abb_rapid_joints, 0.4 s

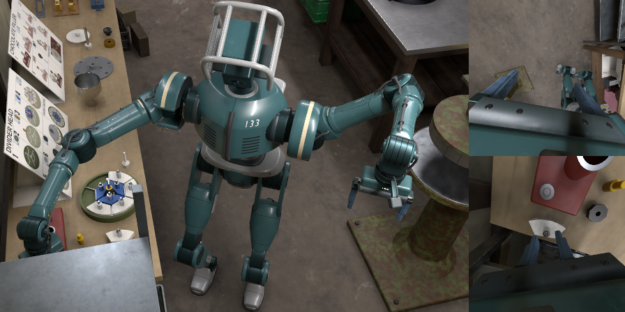R joints 79 42 -78 50 -100 88 124, 589 -405 73, 0 -1 -100, -89 45 -1, 33. L joints 2 134 9 88 135 -100 5, 353 434 414, 0 0 -100, 0 -100 0, 110. Torso joints 380. Base. Camera 1212 272 1426, -66 -16 -73, -28 96 4
T_ROB_R: MoveAbsJ [79.1,42.1,-78.3,50.3,-99.5,88.2,124.1], vmax, fine, tool0;
T_ROB_R: g_MoveTo 33.0;
T_ROB_L: MoveAbsJ [2.4,134.5,9.3,88.4,135.0,-100.1,5.4], vmax, fine, tool0;
T_ROB_L: g_MoveTo 110.0;
Set_torso [380.5];
Set_base [0.0,0.0,0.0];

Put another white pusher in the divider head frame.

T_ROB_R: MoveAbsJ [76.0,40.7,-78.6,47.9,-99.9,84.3,123.1], vmax, fine, tool0;
Set_base [0.0,-0.1,0.0];
